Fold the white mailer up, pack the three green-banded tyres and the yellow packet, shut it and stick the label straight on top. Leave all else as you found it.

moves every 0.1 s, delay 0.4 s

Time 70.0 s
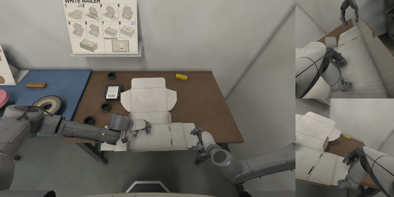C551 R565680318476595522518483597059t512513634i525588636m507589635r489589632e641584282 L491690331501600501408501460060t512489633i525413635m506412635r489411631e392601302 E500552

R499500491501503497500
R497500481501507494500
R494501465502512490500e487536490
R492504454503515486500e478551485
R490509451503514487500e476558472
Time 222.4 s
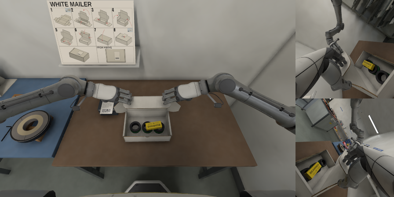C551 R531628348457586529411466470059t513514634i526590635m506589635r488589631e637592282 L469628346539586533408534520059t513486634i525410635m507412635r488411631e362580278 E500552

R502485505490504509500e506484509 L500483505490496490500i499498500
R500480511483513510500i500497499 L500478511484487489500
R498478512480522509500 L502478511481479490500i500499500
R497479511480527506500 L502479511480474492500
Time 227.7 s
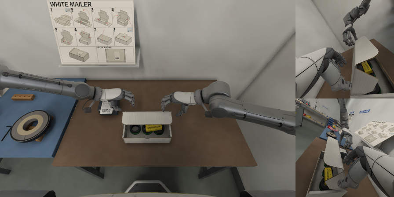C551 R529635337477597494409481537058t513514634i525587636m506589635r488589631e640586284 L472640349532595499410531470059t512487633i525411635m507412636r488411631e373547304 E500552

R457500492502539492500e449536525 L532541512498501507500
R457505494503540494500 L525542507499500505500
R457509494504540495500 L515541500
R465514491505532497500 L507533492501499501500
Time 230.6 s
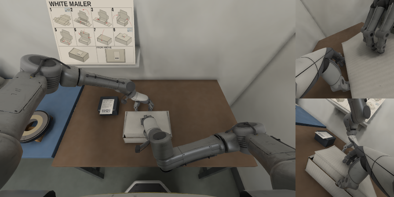C552 R497662324487598518477480595059t513514634i525589636m506590635r488589631e598618297 L494675361504598479402500482059t512487633i525411635m507412636r488410631e415570327 E500552

R499508499484499497500m500496500
R499506499489500498500t500501501 Li501500500
Rt500498501
Rt499497500
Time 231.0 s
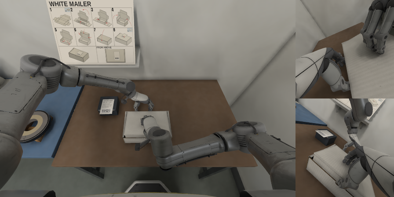C552 R497663324489599510477488597059t513514634i525589636m507590636r488589631e597617298 L494675361504598479402500482060t512487634i525412635m507412636r488410631e414570327 E500552

hold
Rm499500500 Li499500500
R500497498t501504500i500497500m499496500r500497500 L500495502t501497500i500504500m500504500r500504500
R500490498t501508500i500493500m500493500r500493500e500494507 L500490507t501494500i500507500m500507500r500507500
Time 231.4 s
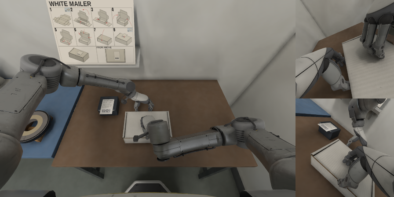C552 R497666323492600494477504597056t513515634i525589636m507587635r488589631e596615301 L494675361504598479402500482059t512487634i525412635m507412636r488410631e415570327 E500552

R506480502500497500500t502510500i500491500m500490500r500490500 L494479511t501491500i500510500m500510500r500510500e498489502
R517473507502492500500t502511500i500490500m500490500r500489500 L483467510t502490500i500510500m500510500r500510500
R530475513503486500500t502510500i500489500m500489500r500489500 L471458504502498499500t502489500i500505500m500505500r500510500
R541485518504481500500t501509500i500489500m500489500r500490500 L462457494504493498500t501497500i500505500m500506500r500505500
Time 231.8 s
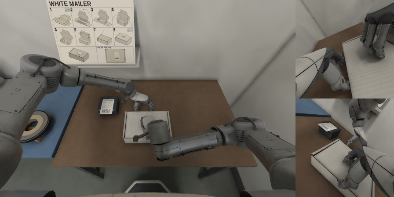C552 R497665323493600494477505597057t513514634i525588636m506586635r488588631e596615301 L494675361504598479402500482057t513486634i525412635m507412636r489411631e415570327 E500552

R544492519504480500500t501509500i500489500m500495500r500490500 L461466486506488496500t501497500i500504500r500504500e458453485
R539495516504482501500t501505501i500494500m500495500r500495500 L468480479507485495500t500495499i500504499m500502499e479450491
R535496515503483501500t500503500i500495500m500496500r500496500 L475489475508483494500t502482495i499509497m500504498r500501500e506443500
R537497516503483500500t500500499m500499500 L475491473509481492500t500499500i500501500m500501500e517448503
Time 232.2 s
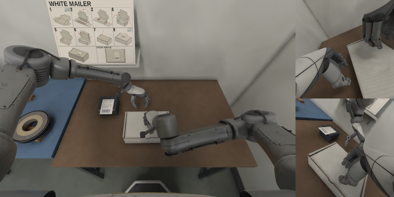C552 R504656326493600495466502594031t515527634i525575636m506573635r488575631e605606304 L487663365505598481402501480034t514475634i525424636m507424636r489424631e408560326 E500552

R544497520504480500500t500506498i499496498m500498499 L469492470512477492500t500497499i500502500m500502500e504468497
R547496521504478501500t500502500i500500499m500499500 L465494466514474491500t498508502i500496501m500499501e479497488
R547495521504477501500i500501500 L464498465515472492500i500498501e455521478
R540494518504481500500 L466502467515473492500e447544471
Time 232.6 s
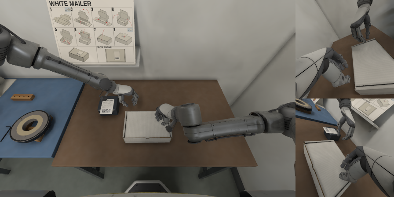C552 R519654333494600499444498583015t516535635i525566636m506566636r488566631e625589300 L475653359513599491407509464025t515469634i525429635m507428635r489428631e399536323 E500552

R529495514503487500500 L468507472516473492500e446559465
R518498508501492500500 L471512477518474492500e458567467
L474517481519474492500e475574472
L478520485519474493500
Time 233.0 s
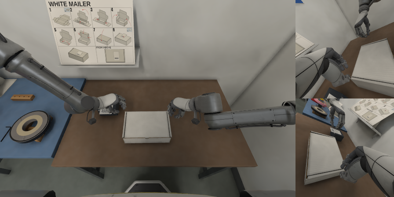C552 R538653343493600503420493559010t516538634i525563635m506564635r488565631e636569296 L461649346525595521431532435023t515469634i525429635m507429635r489428631e391531318 E500552

R501500499 L480523487520474493500
L481525493520475494500e505577474
L482527501520476494500e505576464
L485525512516480495500e504564461
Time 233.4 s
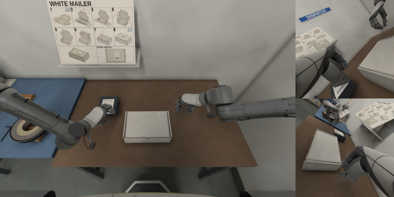C552 R547651348492600505412491547010t516537634i525564635m506564635r488565631e639558296 L449653338520583552463555425025t515470634i525429636m507429635r489428631e375557304 E500552

L490520522509488497500e503540472
L495514527504495499500e505519490
L498509525
L500505518
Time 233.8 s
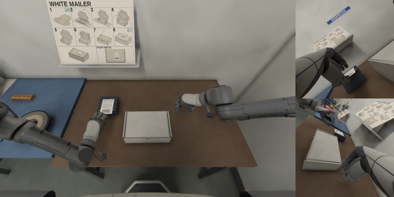C552 R547651348492600505412491547010t516537634i525564635m506564635r488565631e639558297 L440661336505567574491574433025t515470634i525429636m507428635r489428631e375587293 E500552

L500502508
hold
hold
hold
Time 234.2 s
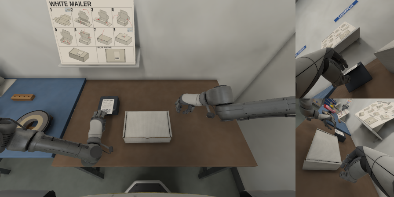C552 R547651348493600505412491548010t516537634i525564635m506564635r488565631e639558297 L436669347496558582503582442025t515470634i525429636m507428635r489428631e377598287 E500552

hold
hold
L499499500
hold
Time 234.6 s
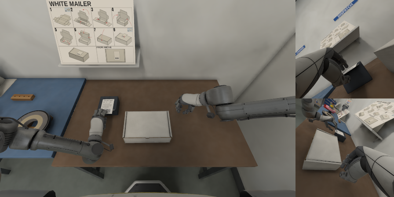C552 R547651348493600505412491548010t516537634i525564635m506564635r488565631e639558297 L436669349496558582503582442025t515470634i525429636m507428635r489428631e377598287 E500552

hold
hold
L499500505t500497500i500504500m500503500r500503500
L499501510t501495500i500506500m500505500r500505500
L499501512i500506500m500505500r500505500
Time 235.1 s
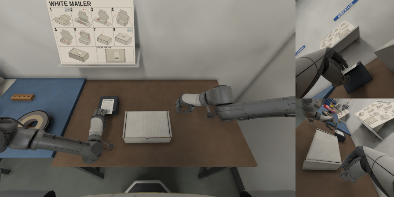C552 R547651348493600505412491548010t516537634i525564635m506564635r488565631e639558297 L436669349496558582503582442025t515470634i525429636m507428635r489428631e377598287 E500552

L499500510t501496500i500506500m500505500r500505500
L499500506i500506500m500505500r500505500
Lt500497501i500506500m500505500r500505500
Lt500497501i500506500m500505500r500505500
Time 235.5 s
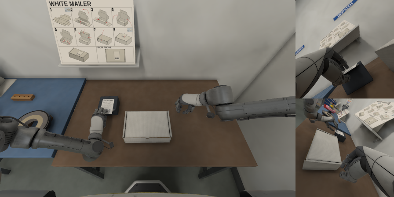C552 R547651348493600505412491548010t516537634i525564635m506564635r488565631e639558297 L436670352496558582503582442018t516467634i525433636m507432635r489431631e378598288 E500552

Lt501496500i500502499m500505500r500505500
L500499499t501494500m500505500r500505500
Lt501494499m500501499r500505500
L500499500t501494499
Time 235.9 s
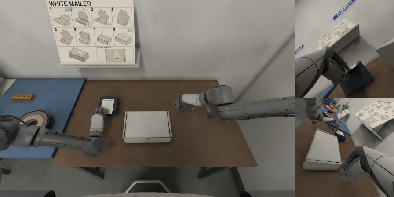C552 R547651348493600505412491548010t516537634i525564635m506564635r488565631e639558297 L435670354496558582503582442008t516463635i525440636m507438635r489438631e378598289 E500552

L500494500t501490497i499504499m499505498r500504500
L500488501t501491497i499505499r500502499
L500481501t501492497i499505498r500503499e495486505
L500474500t500492497i499505498m500503499r500504498e493482506
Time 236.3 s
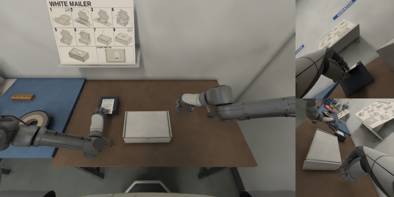C552 R547651348493600505412491548010t516537634i525564635m506564635r488565631e639558297 L435670354496558582503582442004t517460635i525441635m507440636r489444632e378598289 E500552

L500466497t500491497i499505498m500504498r500502499e489478504
L501459494t500491497i499506498e487475502
L506457492t500490497e489476502
L513459492501501500500t500489496i499507497m500504498e494481505
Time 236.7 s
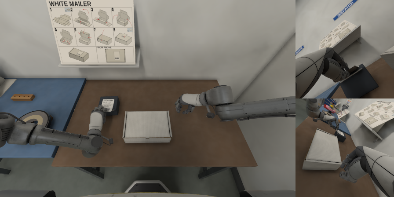C552 R547652348493600504412491548010t516537634i525564635m506564635r488565631e639558296 L435664355496558582503582442000t517457634i524443635m506443635r489446631e377595289 E500552

L528470491t500488495e505496510
L541482490501502500500t500487495i498508497m500505498e518510516
L551492490500502500500t500486495e527523517
L554498490500503500500t500485495i498509497e528534508
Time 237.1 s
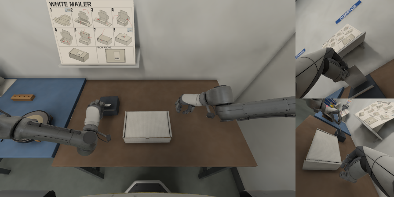C552 R547651348493600505412491548010t516537634i525564635m506564635r488565631e639558297 L436650353496558581503581442000t517456634i524444635m506443635r489448630e371585290 E500552

L554500490t500484494i499510496r500501500e528542499
L552500489501503500500t500483493i499511495m499506497e530541497
L552500489501503500500t500482493m499507497e533540496
L553501489500503499500t500480492i497511495r500501499e536538495
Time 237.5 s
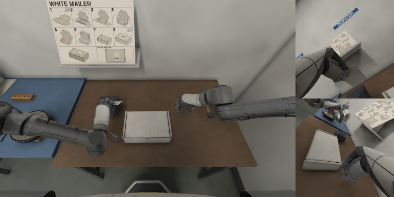C552 R547651348493600505412491548010t516537634i525564635m506564635r488565631e639558297 L455640349498558581501582442000t518456634i524444635m507443635r489447630e377587296 E500552

L553501490500503499500t500479491i497511495m500508496e539533497
L552500490500503500500t500478491i497512495r500501500e539533493
L547500491501503500500t500478490i497513494e537527493
R499499499 L539500491t500477490i497514494m499509496e533518498
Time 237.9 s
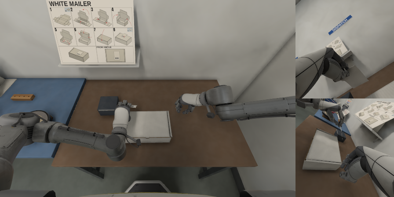C552 R547651348493600505412491548010t516537634i525564635m506564635r488565631e639558297 L478641346500558582499582442000t518455634i525445635m506443636r489448630e390604296 E500552

L527500493500502499500t500476489i497515493r500502499
L516500495t500475488i496515493m499510495
L506499498t500473487
L501499499t500473487m498511494
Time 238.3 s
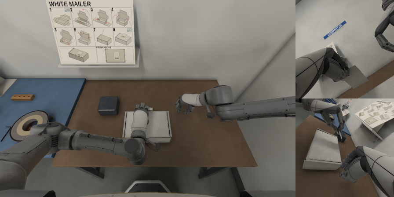C552 R547652348492600505412491548010t516537634i525564635m506564635r488565631e638559297 L499641343503557582498582443000t518455634i525444635m507443636r489449630e406619293 E500552

Lt500474488i497516493
Lt500474488i498517492
Lt500474488
Lt500474488i499518491m500509495
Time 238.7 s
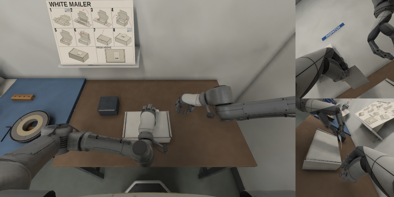C552 R547652348492600505412491548010t516537634i525564635m506564635r488565631e638559297 L505641341504558582497582442000t518455634i524444635m508444636r489451629e414622294 E500552

Lt499474488i502519491m500507497
L498499498t499474488m499508496
Lt498474488i498517492m498510495
Lt498474488i496514493m499512493
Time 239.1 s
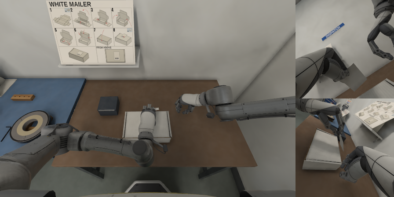C552 R547652348492600505412491548010t516537634i525564635m506564635r488565631e638559297 L505641342504558582497582442000t518455634i518444635m506446635r489451629e414622294 E500552

Lt498474488i495513493
Lt498474488
R498499499 L498500499500498500500t498474488e502505495
R496499499500499500500 L497502498500494500500t498475489i498517492e505515484
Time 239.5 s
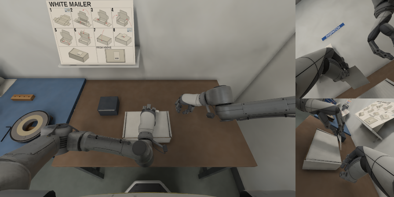C552 R547652348492600505412491548010t516537634i525564635m506564635r488565631e638559297 L505641341504558582497582442000t518455634i526445635m505443636r489451629e414622294 E500552

R493500499500497500500 L495504497501491500500t498475488i499518491m499510494e510522474
R490500500499496500500 L494506496501488500500t498475489i500519491e514525469
R487500500498495499500 L495508493500489500500t497475489i501520491e514524468
R484500501498493499500 L497511490500494500500t497475489i500519491e510521467
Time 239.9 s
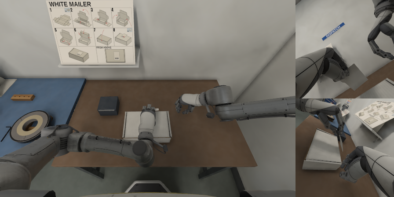C552 R547652348492600504412491547010t516537634i525564635m506564635r488565631e638558297 L505642341502558581499582442000t518455634i522443635m506445635r489451629e414622293 E500552

R481500501498492499500 L499513487501498500500t497475489e505515472
R479500501498491499500 L500513484t497475488i499518491
R479500501498491498500 L500513483t496475489i500519491
R479500501498491498500 L501514485t496475489i499518492
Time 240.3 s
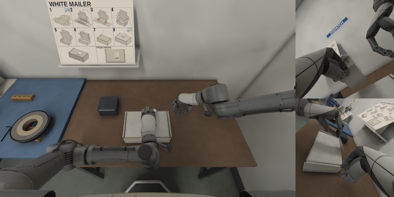C552 R543652348493600502409492542010t516537634i525564635m506564635r488565631e635556302 L502645339490558581507581442000t518455634i522444635m506445635r489451629e419632281 E500552

R479500501498491499500 L501514486t496475489i497515493m500511494
R480500501498491499500 L501516487t496476489i499517492
R483500500498492499500 L500516489t495475488i500519490
R485500500498494499500 L500517490t495475488i500518491
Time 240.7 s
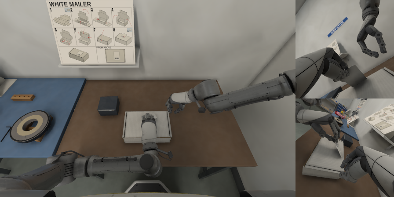C552 R535653349494600499405495530010t516537634i525564635m506564635r488565631e625551312 L503651333489557581507582443000t518455634i524444635m506445635r489451629e420637271 E500552

R489499500499495499500 L500516492t495475489i499517492
R493499499 L500515493t495475489i498515493e504502497
R496499499500499499500 L500511495t495475489i499516493m498511494e503501500
Lt494475489i499517492
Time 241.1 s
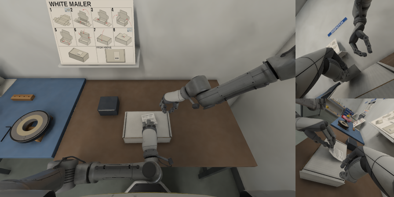C552 R527653349496600495402497518010t516537634i525564635m506564635r488565631e613543322 L504658329489557581507582443000t518455634i523445635m508445635r489451629e422639266 E500552

Lt494475489i498516493
Lt494475489i497513494
Lt494475489i499516492
Lt494475488
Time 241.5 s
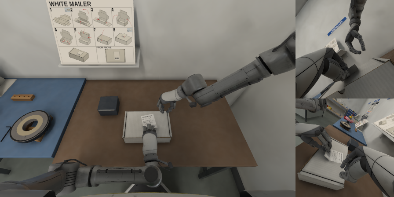C552 R525653349497600494401498514010t516537634i525564635m506564635r488565631e606541325 L504663326489557581507582443000t518456634i525444635m508445635r488450630e423640264 E500552

Lt494475489i497513494
Lt494475489i496512495
R498499498 Lt494475489r500501499
Lt494475489i496512494
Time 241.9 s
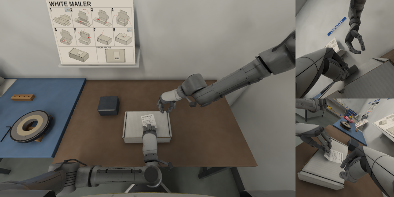C552 R525653349497600494401498514010t516537634i525564635m506564635r488565631e606540326 L504663326489557581507582443000t517456634i526445635m508446634r488450630e423640264 E500552

R499499499 Lt494475489i498514493
Lt494475489i498515493
L499499500t494475489i497514494m498511493
L499493502t494475489i496511495
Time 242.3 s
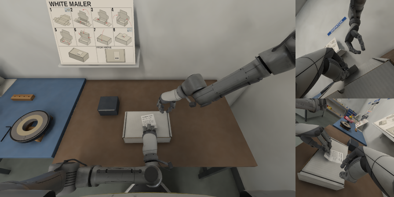C552 R525653349497600494401498514010t516537634i525564635m506564635r488565631e606540326 L504663326489557581507582443000t517456634i524444635m508446634r488450629e423640264 E500552

L499486504t494475489i497513494m497511493
L498481506t494475489i498514493m496512493r500499501
L498479508t494475489i497513494
L498478511t494475489i497511495
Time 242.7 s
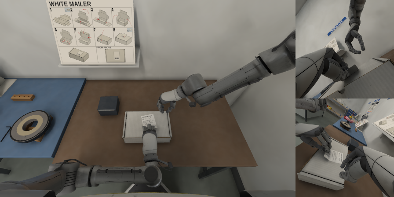C552 R524653349497600494401498514010t516537634i525564635m506564635r488565631e606540326 L504663327489557581507582443000t517456634i525445635m509446634r488450629e423640264 E500552

L498479513t494475489r500501500e499494515
L498480515t494475489i497512494e499493517
L498482517t494475489i497511495m496513492e499493515
L497483518t494475489i497511495e499493514
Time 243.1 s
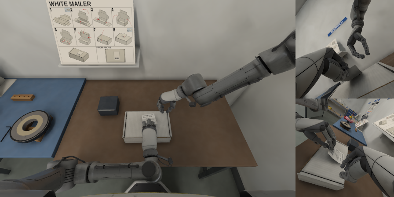C552 R524653349497600494401498514010t516537634i525564635m506564635r488565631e606540325 L503656329489557581507582443000t517456634i526445635m509446634r488450630e421639267 E500552

L497484517t494475489i497512494e498493514
L498484511t494475489i497511495r500501500e499494511
L499484504t494476489i497512494e499496508
L500489500500503500500t494476489i497513494
